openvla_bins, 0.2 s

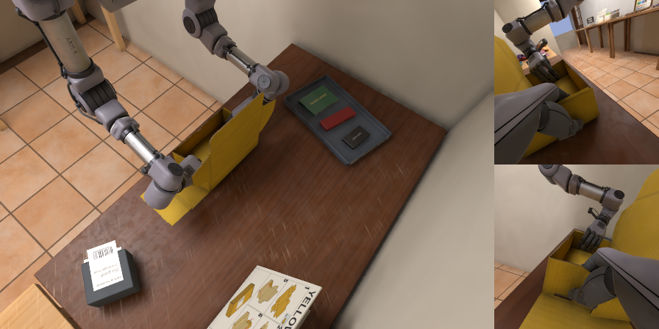R -198 10 1068, -14 8 99, 71 -68 15, 0, tips 15 41 124, 21 54 125, 5 57 127, -12 56 121, -29 51 110. L -44 -157 1167, -29 31 91, 69 -59 42, 4, tips 18 -51 122, 23 -70 125, 5 -70 124, -13 -69 122, -33 -70 109. Base. Camera 1769, 5 -48 -87

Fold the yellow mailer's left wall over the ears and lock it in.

128 128 128 128 128 128 0 127 124 130 129 131 129 128 131 130 128 128 128 128 128 128 128 128 128 127 130 129 0 128 128 128 128 128 128 128 128 128 128 128 128 128 128 128 128 128 128
